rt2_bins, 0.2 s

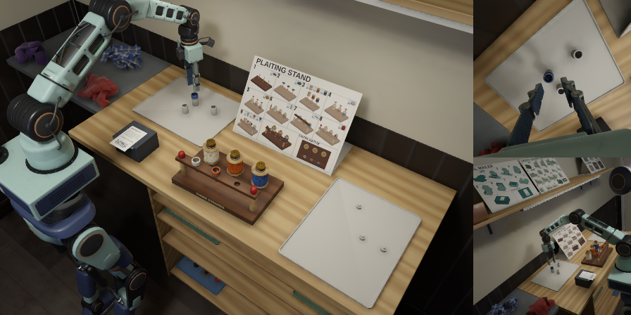R 661 13 119, -1 0 -100, -37 -93 0, 43. Base. Camera -352 -980 1103, 56 43 -71, 60 -80 -1

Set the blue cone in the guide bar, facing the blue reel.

0 131 131 120 128 128 128 176 128 128 128
